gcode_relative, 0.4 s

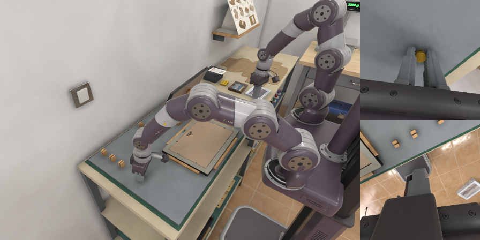R 315 -261 180, 0 0 -100, -27 -96 0, 0. L 540 389 24, 12 5 -99, -38 93 1, 18. Base. Camera 94 747 758, 45 -64 -62, -82 -58 0

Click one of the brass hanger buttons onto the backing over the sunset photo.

T2 G91 G1 X-0.9 Y-5.2 Z21.8 A-0.1 B0.1 C-0.7 S0.0
